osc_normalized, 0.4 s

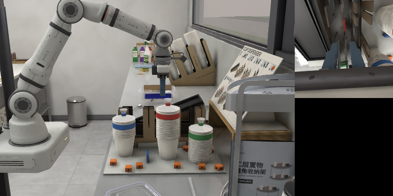R 602 115 234, 0 0 -100, 4 -100 0, 22. Camera 602 -1214 573, -5 96 -26, 100 5 -1

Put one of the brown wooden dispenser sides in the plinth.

[0.265, -0.153, -0.127, -0.010, 0.013, 0.001, 0.67]
